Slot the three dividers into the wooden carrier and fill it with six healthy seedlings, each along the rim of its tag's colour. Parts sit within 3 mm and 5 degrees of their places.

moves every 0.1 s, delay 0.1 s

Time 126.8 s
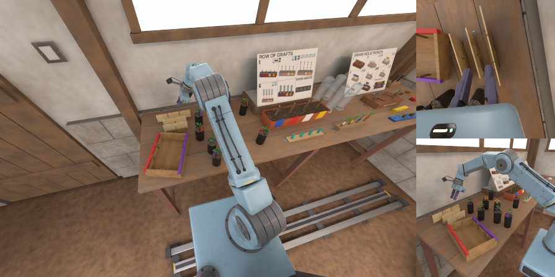C550 R450627420446583488477500597024e499569350

R479522509500496502500
R488518505
R494513503
hold
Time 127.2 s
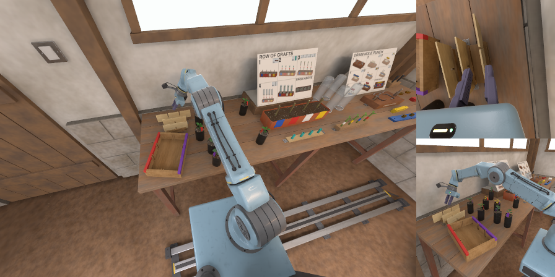C550 R444635423445582485474500596024e496580354

hold
hold
R500502500
R498511498
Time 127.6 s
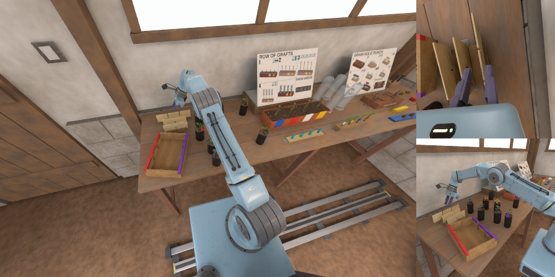C550 R443635423445582486474499597024e496580354

R495520496
R494524496
R495524495
R497519495
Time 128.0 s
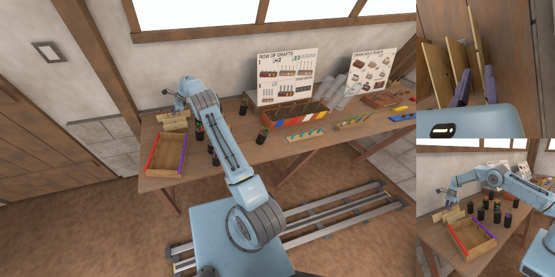C550 R441645421445582486474499597024e494582354

R498513495
R499507497
hold
hold
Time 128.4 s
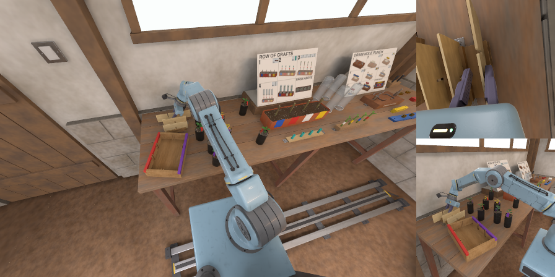C550 R441649420445582486474499597024e494583354

hold
R500499500500500500476
hold
R500500500
hold
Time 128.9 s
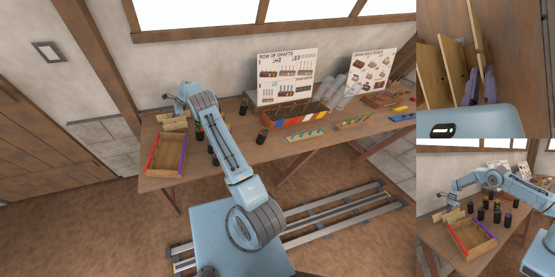C550 R441649420445582486474499597004e493583354

hold
hold
R500494500
R500483500
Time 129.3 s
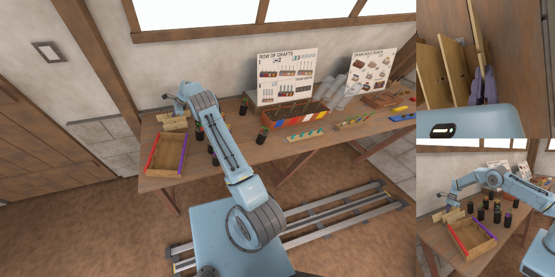C550 R441648420445582486474499597003e494582354

R500471495500497500500
R501464486500492500500
R501467477500487499500
R501476472501484498500
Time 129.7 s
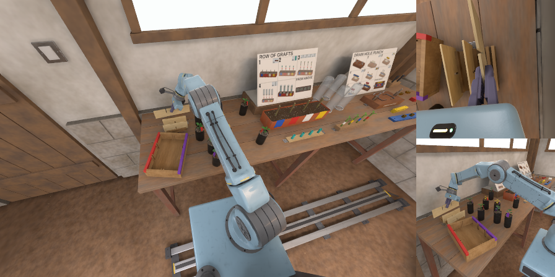C550 R441634414447583480463499593003e494574350

R502485469501483498500
R503489467501482497500
R503493467502482496500
R503496467502483496500
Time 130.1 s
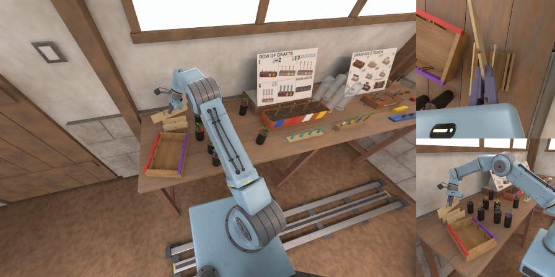C550 R442629400458585470440499580003e494564344

R504497466502482496500
R503498466503482496500
R503499466503482497500
R504500466503482497500
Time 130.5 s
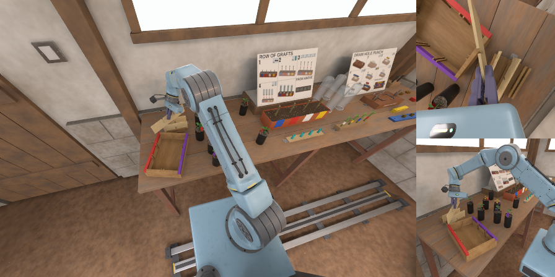C550 R443628387469589465423499564003e493558338

R503501467504483497500
R503501466504483497500
R503501467503482498500
R503502468503482499500
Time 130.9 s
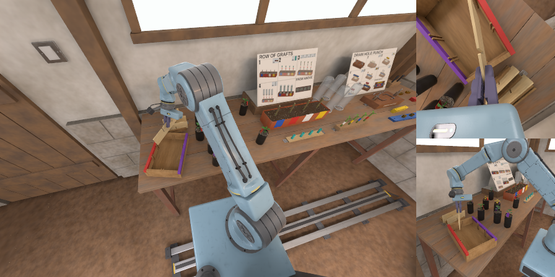C550 R445629371484592464408499539003e493549327

R503502467502483499500
R503503466500483499500
R502504471496485501500
R501503478489490502500e498503503
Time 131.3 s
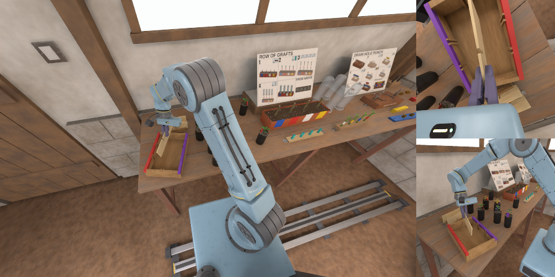C550 R446630358493592462401499517003e493544322

R501503482486494501500
R500505483487495501500
R501508484491497501500
R501512487496498500500
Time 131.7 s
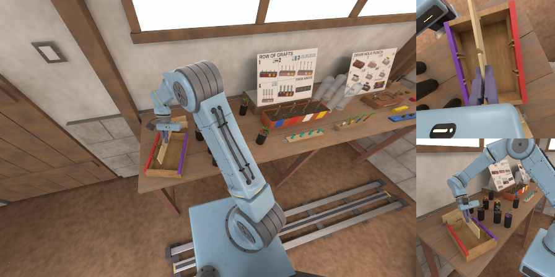C550 R447632350496584446400499507003e492547324

R500511491
hold
R501501500
hold
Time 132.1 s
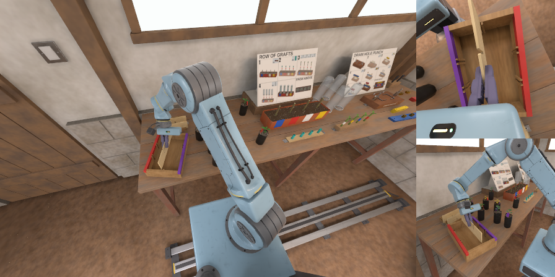C550 R447636347497583444400500505003e491548325

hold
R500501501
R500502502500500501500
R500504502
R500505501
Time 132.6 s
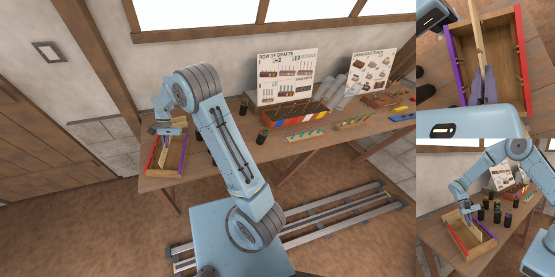C550 R447637348496583444400499505003e491548326

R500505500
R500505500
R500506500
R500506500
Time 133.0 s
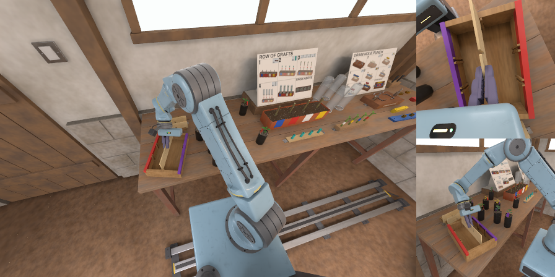C550 R447639348496583444400499505003e490549327

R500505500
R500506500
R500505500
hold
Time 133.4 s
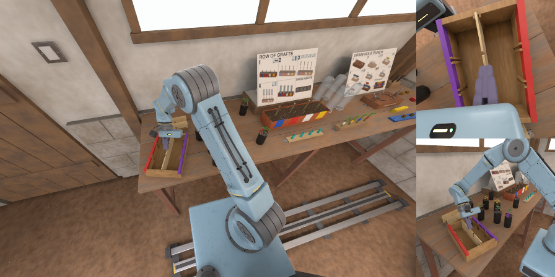C550 R447642348496583444400499505000e490550327

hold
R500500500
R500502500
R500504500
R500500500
